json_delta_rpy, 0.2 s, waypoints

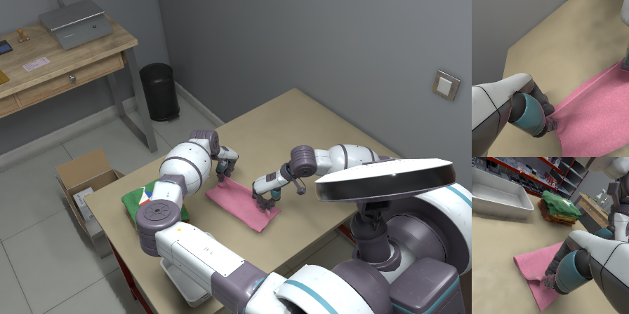R 613 -142 52, 3 3 -100, 73 68 4, 0, tips 20 47 153, 25 65 155, 5 62 154. L 829 -116 54, 7 19 -98, -16 97 18, 0, tips 22 -46 154, 30 -64 155, 6 -61 154. Base. Camera -140 536 1307, 57 -42 -70, -63 -77 -5

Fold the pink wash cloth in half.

{"right": {"position": {"x": 0.2, "y": -5.2, "z": -5.0}, "rotation": {"roll": -0.5, "pitch": 0.1, "yaw": 0.5}, "thumb": {"thumb_x": 4.1, "thumb_y": 28.5, "thumb_z": -11.5}, "index": {"index_x": 3.6, "index_y": -21.7, "index_z": -8.9}, "middle": {"middle_x": 1.1, "middle_y": -7.5, "middle_z": -4.0}}, "left": {"position": {"x": 2.0, "y": -4.2, "z": -5.0}, "rotation": {"roll": 0.7, "pitch": 0.9, "yaw": 0.0}, "thumb": {"thumb_x": 1.7, "thumb_y": -21.3, "thumb_z": -7.6}, "index": {"index_x": -0.6, "index_y": 14.9, "index_z": -5.7}, "middle": {"middle_x": 0.4, "middle_y": 5.1, "middle_z": -2.2}}}
